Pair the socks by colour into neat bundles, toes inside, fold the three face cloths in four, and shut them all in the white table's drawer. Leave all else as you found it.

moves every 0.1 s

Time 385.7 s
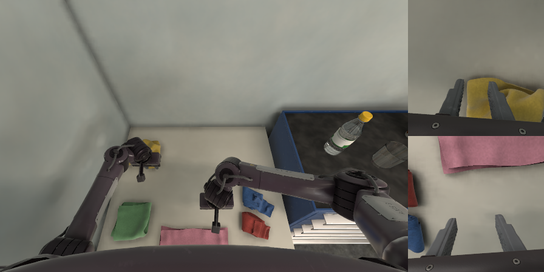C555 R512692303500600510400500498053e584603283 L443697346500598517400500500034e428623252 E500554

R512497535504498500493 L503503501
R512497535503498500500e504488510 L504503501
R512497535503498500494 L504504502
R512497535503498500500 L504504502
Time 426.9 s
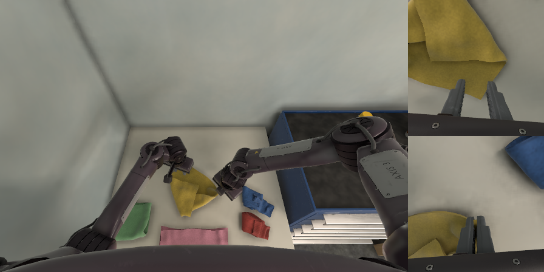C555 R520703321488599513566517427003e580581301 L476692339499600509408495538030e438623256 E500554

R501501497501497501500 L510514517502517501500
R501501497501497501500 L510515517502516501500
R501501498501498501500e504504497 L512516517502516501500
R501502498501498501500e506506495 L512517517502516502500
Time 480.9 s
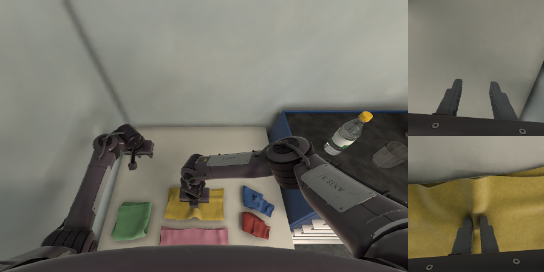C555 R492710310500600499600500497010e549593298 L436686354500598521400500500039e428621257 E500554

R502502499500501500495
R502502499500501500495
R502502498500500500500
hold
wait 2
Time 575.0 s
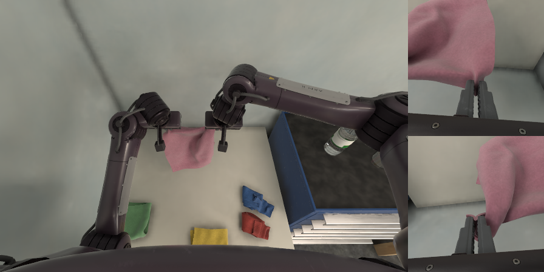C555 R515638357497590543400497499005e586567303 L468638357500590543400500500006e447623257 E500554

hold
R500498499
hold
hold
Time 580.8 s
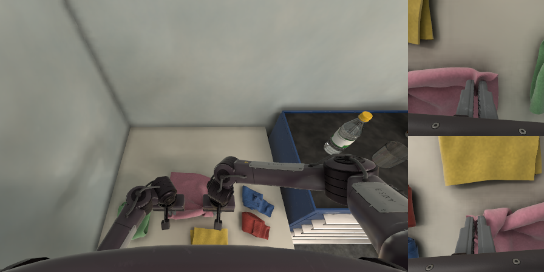C555 R514702298500600493400500500005e579599290 L469702298500600493400500500006e435625224 E500554

L500499498
hold
hold
hold
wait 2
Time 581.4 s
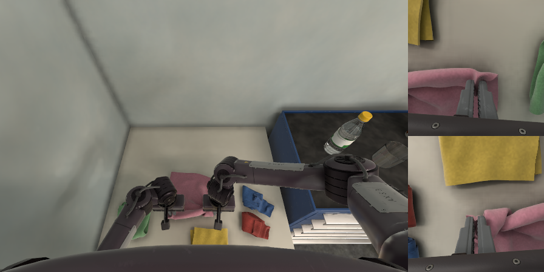C555 R514702298500600493400500500005e579599290 L469702298500600493400500500006e435625225 E500554

R501499499 L501500500
hold
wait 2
R501500499500500500512 L499499499500500500511
R502499498500500500528 L499499498500500500527
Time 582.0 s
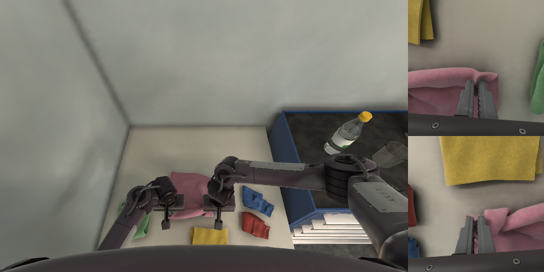C555 R514702299500600493400500500005e580599290 L469702299500600493400500500006e435625225 E500554

L499499498
R501499498 L499500498
L499500498
hold
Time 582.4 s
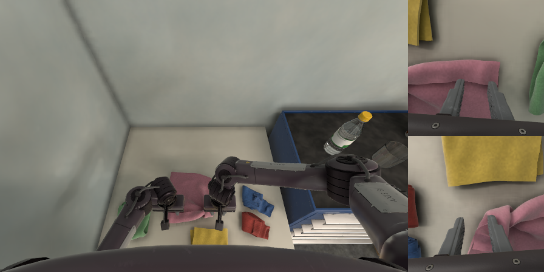C555 R515702298500600493400500500033e580599290 L469702298500600493400500500033e435625224 E500554

hold
hold
hold
R502483500501500500500 L500482500
R503468501502500500500e511487506 L499468502502500500500
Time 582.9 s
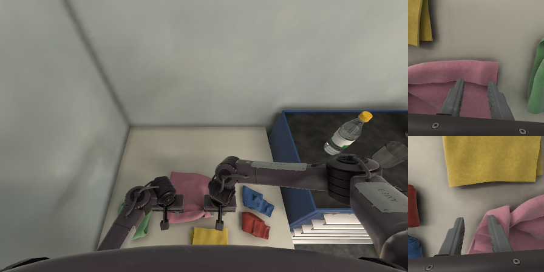C555 R515699298500600493400500500033e582598290 L469699298501600493400501500033e437625223 E500554

R504475506503502500500 L499474507503500500500
R503491511503503500500 L499488514503501500500
R502499521503503500500 L500495528504501500500
R502500528504504500500 L500498539504500500500
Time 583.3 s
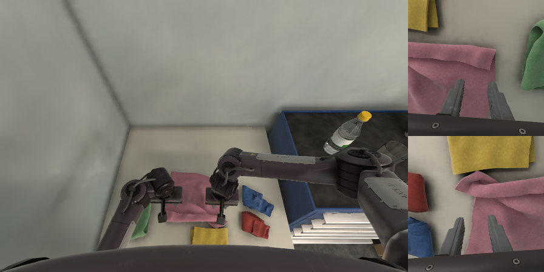C555 R516693304500600498400500504033e583594293 L468692306501600498400501501033e440626226 E500554

R502500531504504500500 L500498544504501500500
R502500531504504500500 L501499543504501500500
R502501528504504500500 L502501538504501500500
R502504524504505499500e492497506 L501504533504501500500
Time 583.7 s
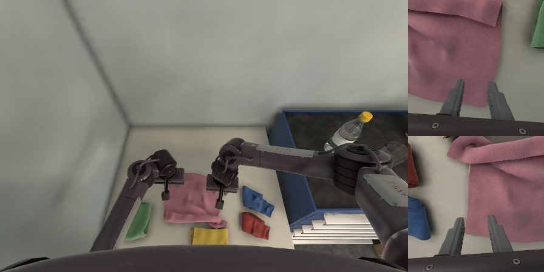C555 R517693317500600504401499510033e582593293 L469692324500600504400500502033e440626240 E500554

R502508522503506499500 L502510531504502500500e491495536
R502512522503506499500 L502516531503502500500
R502516522503505499500 L502520531503501500500
R502517520503504500500 L503521528504501500500
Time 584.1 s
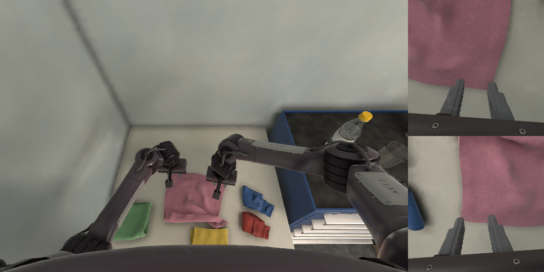C555 R518698328502600508402500518033e577594295 L470699338500600508400500504033e436623255 E500554

R502510511502503500500 L501512516
R501502502 L500503504
hold
R500499498501500500500
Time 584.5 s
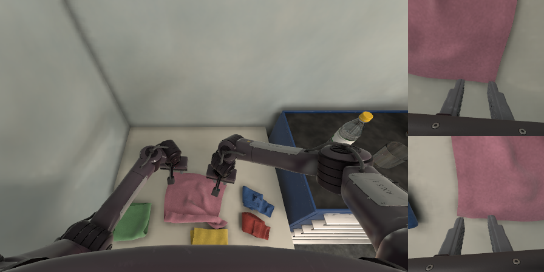C555 R518701330502600510402500521033e575595294 L470703343500599510400500505033e436622259 E500554

hold
hold
R501508500500505500500 L499507500500502500500
R502516499499510501500 L498514500499503500500
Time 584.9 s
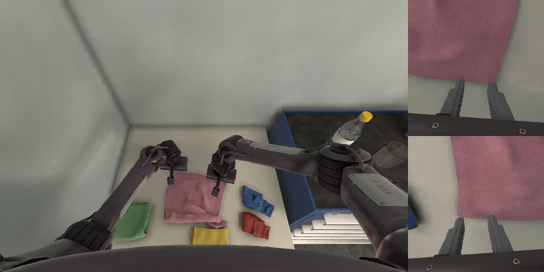C555 R518703331503599510403500524033e575596294 L470704343501599510400500506033e436622260 E500554

R502519498499511501500 L497516500499503500500
R502517499499510500500 L498514500499503499500
R501510499500506500500 L499509499
R501502499500502500500 L500502499500501500500
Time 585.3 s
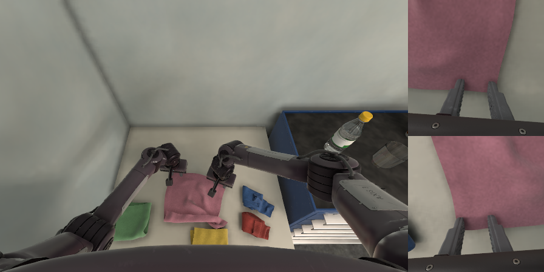C555 R519710331503600508407500537033e571600292 L469710343502600509401501510033e436621263 E500554

R501499499
hold
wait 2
R500500499 L500500499
R500501499 L500501499
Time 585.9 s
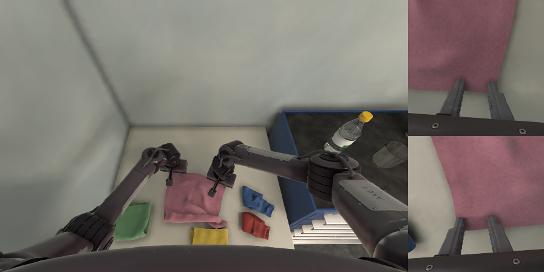C555 R519710331503600508407500538033e571600292 L469710343501600509401500511033e436621263 E500554

R500502499
R500502499 L500501499
R501502499
hold
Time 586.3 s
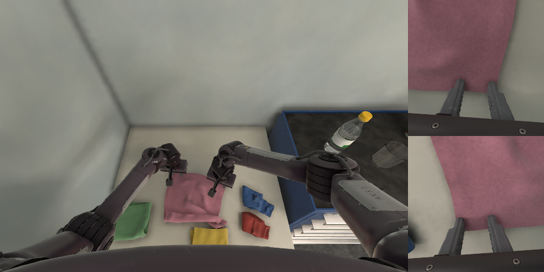C555 R519711331503600508407500537033e571600292 L469710344501600509401500511033e436621264 E500554

R500502499500500500492 L500502499500500500492
R499502500 L502502499
R498502500500501500490 L503502499500500500490
R497502501 L504502499
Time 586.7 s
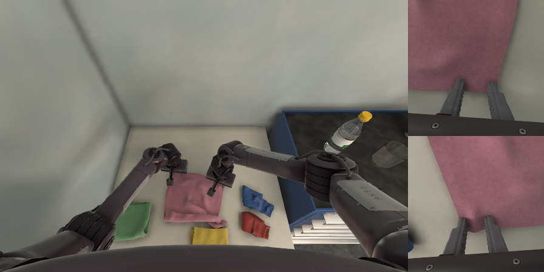C555 R518711332503600508407500538023e570600292 L469711344501600509401500510032e437620264 E500554

R497502500500500500490 L504501498
R497502500500500500490 L504502498500500500490
R498502500500500500495 L504502498500500500490
R498502500 L503502498500500500495
